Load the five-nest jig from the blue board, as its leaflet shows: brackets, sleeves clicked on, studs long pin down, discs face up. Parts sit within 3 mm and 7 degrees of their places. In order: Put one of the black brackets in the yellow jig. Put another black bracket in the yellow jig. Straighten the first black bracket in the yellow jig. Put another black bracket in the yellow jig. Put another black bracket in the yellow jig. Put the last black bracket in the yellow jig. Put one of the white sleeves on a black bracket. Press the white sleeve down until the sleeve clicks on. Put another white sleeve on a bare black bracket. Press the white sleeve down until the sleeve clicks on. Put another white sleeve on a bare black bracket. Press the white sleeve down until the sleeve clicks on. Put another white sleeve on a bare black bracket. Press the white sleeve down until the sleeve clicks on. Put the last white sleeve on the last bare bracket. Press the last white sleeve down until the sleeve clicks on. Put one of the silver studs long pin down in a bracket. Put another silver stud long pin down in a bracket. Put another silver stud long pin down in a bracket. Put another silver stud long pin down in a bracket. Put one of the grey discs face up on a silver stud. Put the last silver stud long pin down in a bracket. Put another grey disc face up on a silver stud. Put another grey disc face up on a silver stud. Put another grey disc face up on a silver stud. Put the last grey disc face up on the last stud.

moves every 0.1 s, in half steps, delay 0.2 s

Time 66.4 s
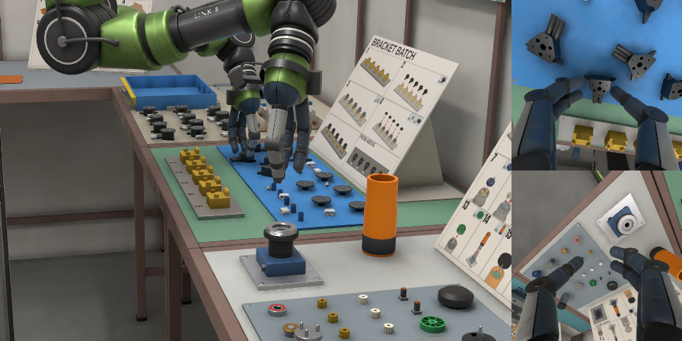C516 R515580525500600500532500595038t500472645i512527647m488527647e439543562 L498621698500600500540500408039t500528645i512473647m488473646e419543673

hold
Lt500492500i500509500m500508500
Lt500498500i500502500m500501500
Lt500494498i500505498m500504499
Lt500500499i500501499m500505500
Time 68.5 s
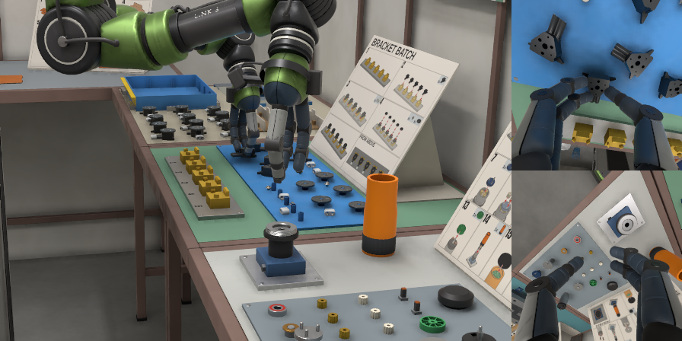C516 R515580525500600500532500595038t500472645i512527647m488527647e439543562 L497617698500600500539500408019t500520644i512480647m488488645e417543672

L402458472500514500500t500490497m500505499
L381476465500516500500
L379490465500516500500
L391498466499514502500
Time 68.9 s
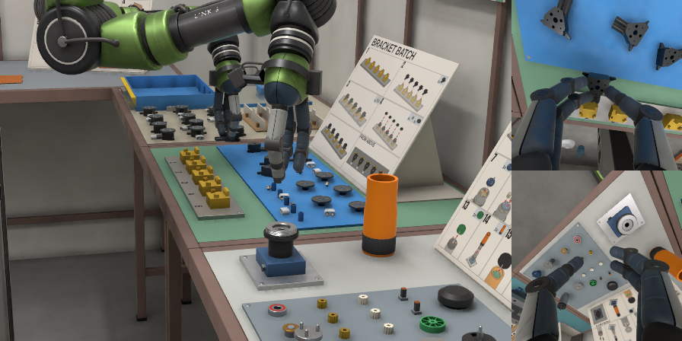C516 R515580525500600500532500595038t500472645i512527647m488527647e439543562 L484609694501600500533500406018t500519644i512480646m488488645e406543665

L419506474499512502500
L447512484
L471514492
hold
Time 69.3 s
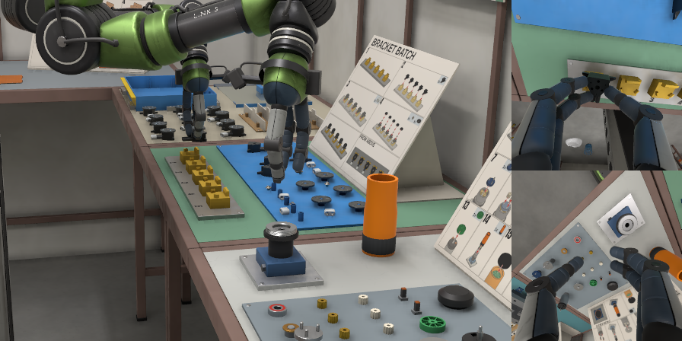C516 R515580525500600500532500595038t500472645i512527647m488527647e439543562 L470609689500600500527499404018t500519644i512480646m488488645e396541657

hold
hold
hold
hold
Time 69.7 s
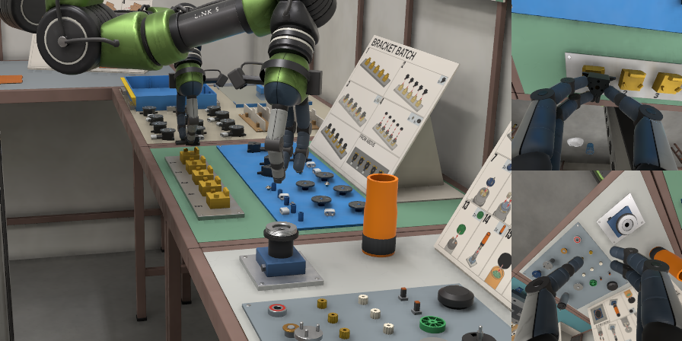C516 R515580525500600500532500595038t500472645i512527647m488527647e439543562 L468611689500600499526499403018t500519644i512480646m488488645e395541656

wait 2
L497488501
L500474500
L512460504
L529458508500498500500
L562474519500496500500
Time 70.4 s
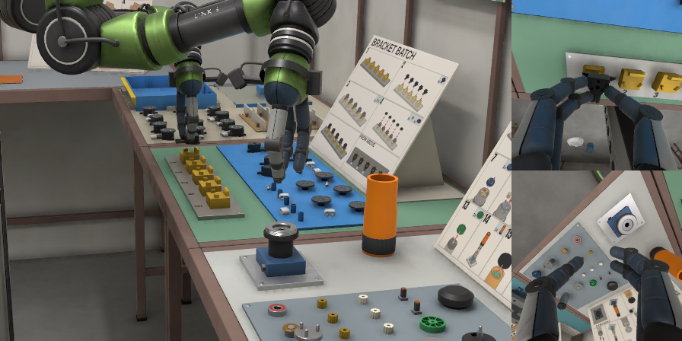C516 R515580525500600500532500595038t500472645i512527647m488527647e439543562 L468609689500600499526499404018t500519644i512480646m488488645e395541656

L591496524500494500500
L614522532501492498500
L624538535501490498500
L609558529
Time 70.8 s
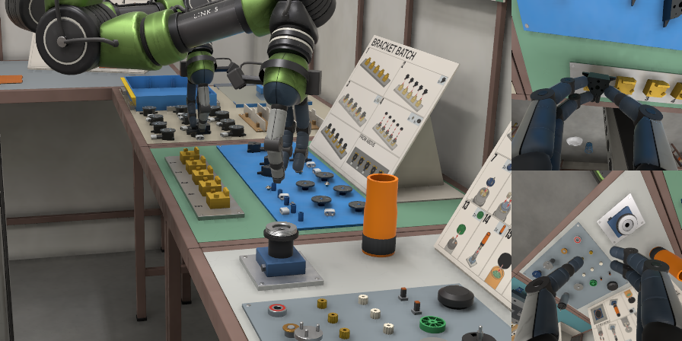C516 R515580525500600500532500595038t500472645i512527647m488527647e439543562 L478605692500600500528500404018t500519644i512480646m488488645e403542663

L583568522501494498500
L549562514
L523548507
L508528502501498498500
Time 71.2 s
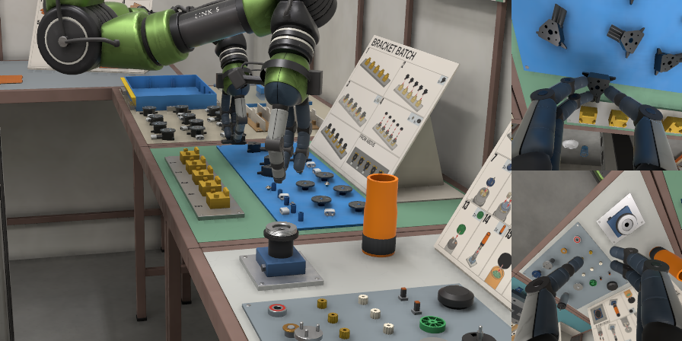C516 R515580525500600500532500595038t500472645i512527647m488527647e439543562 L495614696500600500532500405018t500519644i512480646m488488645e417543672

hold
Lt500491498i500513496m500505498
hold
hold
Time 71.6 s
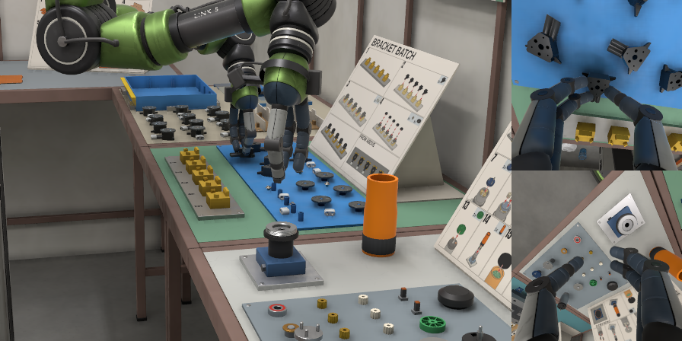C516 R515580525500600500532500595038t500472645i512527647m488527647e439543562 L497619697500600500533500406018t500519644i512480646m488488645e418543672

hold
hold
L497502501
L498506499499500502500
L498510499
